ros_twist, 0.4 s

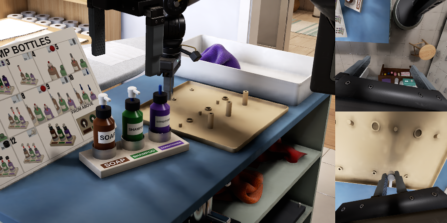R 574 -375 46, 0 0 -100, -10 99 0, 21. L 389 358 404, 0 0 -100, -91 42 0, 110. Base. Camera 80 1046 650, 30 -86 -40, -94 -34 3

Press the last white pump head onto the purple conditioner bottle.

right_twist: {linear: {x: -0.028, y: 0.113, z: 0.125}, angular: {x: 0.00, y: 0.00, z: 1.49}}
right_gripper: {position: 0.000}
left_twist: {linear: {x: 0.000, y: 0.000, z: 0.000}, angular: {x: 0.00, y: 0.00, z: 0.00}}
left_gripper: {position: 0.110}
cmd_vel: {linear: {x: 0.000, y: 0.000}, angular: {z: 0.000}}
